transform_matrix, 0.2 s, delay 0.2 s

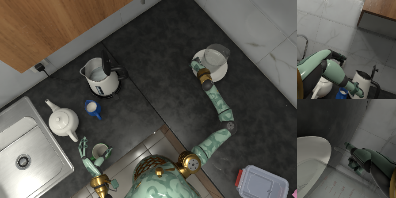R 426 -590 87, 34 -84 -42, 92 39 -5, 0, tips 55 80 67, 19 38 52, 4 39 47. L 346 54 345, 57 -75 -32, -82 -51 -26, 81, tips 13 10 103, 18 -89 104, 3 -89 105. Camera 203 -71 1191, 19 -14 -97, -61 -79 0
right matrix: -0.204 0.919 0.338 0.426 0.371 0.392 -0.842 -0.590 -0.906 -0.046 -0.421 0.087; gripper: 0.000; thumb: 0.055 0.080 0.067; index: 0.019 0.038 0.052; middle: 0.004 0.039 0.047
left matrix: -0.038 -0.818 0.574 0.346 -0.411 -0.511 -0.755 0.054 0.911 -0.264 -0.317 0.345; gripper: 0.081; thumb: 0.013 0.010 0.103; index: 0.018 -0.089 0.104; middle: 0.003 -0.089 0.105

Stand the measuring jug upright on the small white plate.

right matrix: -0.206 0.918 0.337 0.426 0.370 0.392 -0.842 -0.590 -0.906 -0.049 -0.421 0.085; thumb: 0.054 0.080 0.067; index: 0.019 0.039 0.048; middle: 0.004 0.042 0.044
left matrix: -0.038 -0.818 0.575 0.346 -0.410 -0.511 -0.755 0.054 0.911 -0.265 -0.315 0.345
